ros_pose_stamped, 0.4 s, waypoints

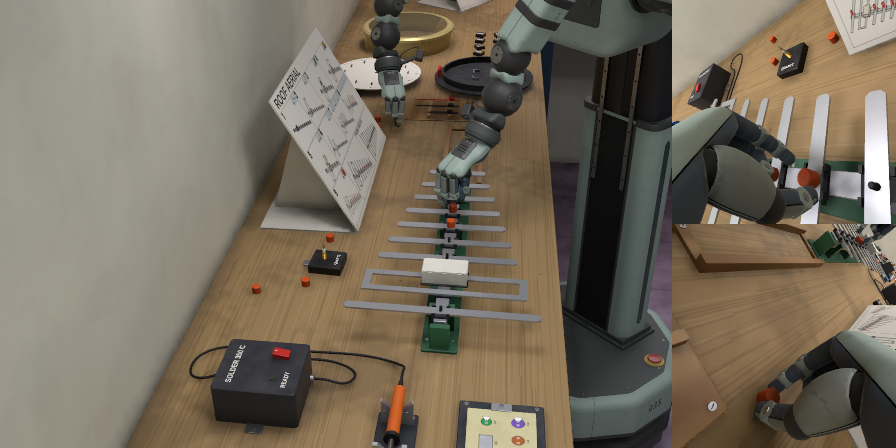R 288 -359 814, 1 0 -100, 50 87 1, 3, tips 14 28 105, 14 50 106, 5 38 53, -9 36 47. L 529 107 883, 0 0 -100, -100 0 0, 14, tips 13 -21 104, 13 -58 105, 5 -36 62, -8 -34 55. Base. Camera 1447 1110 1638, -47 -72 -51, -82 57 -5
right_pose: {position: {x: 0.2877, y: -0.3593, z: 0.8137}, orientation: {x: 0.259, y: 0.966, z: 0.003, w: 0.002}}
right_gripper: {position: 0.0033}
right_thumb: {thumb_x: 0.0135, thumb_y: 0.0280, thumb_z: 0.1048}
right_index: {index_x: 0.0137, index_y: 0.0500, index_z: 0.1059}
right_middle: {middle_x: 0.0055, middle_y: 0.0378, middle_z: 0.0529}
right_ring: {ring_x: -0.0091, ring_y: 0.0359, ring_z: 0.0471}
left_pose: {position: {x: 0.5294, y: 0.1068, z: 0.8833}, orientation: {x: -0.707, y: 0.707, z: -0.001, w: 0.000}}
left_gripper: {position: 0.0139}
left_thumb: {thumb_x: 0.0126, thumb_y: -0.0207, thumb_z: 0.1044}
left_index: {index_x: 0.0126, index_y: -0.0579, index_z: 0.1052}
left_middle: {middle_x: 0.0052, middle_y: -0.0364, middle_z: 0.0619}
left_ring: {ring_x: -0.0083, ring_y: -0.0335, ring_z: 0.0550}
base: {forward: 0.0000, left: 0.0000, turn_left: 0.000}

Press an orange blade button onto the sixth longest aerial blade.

right_gripper: {position: 0.0000}
right_thumb: {thumb_x: 0.0146, thumb_y: 0.0378, thumb_z: 0.1018}
right_index: {index_x: 0.0143, index_y: 0.0398, index_z: 0.1026}
right_middle: {middle_x: 0.0055, middle_y: 0.0378, middle_z: 0.0527}
right_ring: {ring_x: -0.0091, ring_y: 0.0360, ring_z: 0.0472}
left_pose: {position: {x: 0.5458, y: 0.1075, z: 0.8875}, orientation: {x: -0.707, y: 0.707, z: -0.001, w: 0.000}}
left_gripper: {position: 0.0136}
left_thumb: {thumb_x: 0.0128, thumb_y: -0.0203, thumb_z: 0.1044}
left_index: {index_x: 0.0125, index_y: -0.0578, index_z: 0.1052}
left_middle: {middle_x: 0.0054, middle_y: -0.0363, middle_z: 0.0616}
left_ring: {ring_x: -0.0084, ring_y: -0.0338, ring_z: 0.0549}
base: {forward: 0.0001, left: 0.0001, turn_left: 0.000}
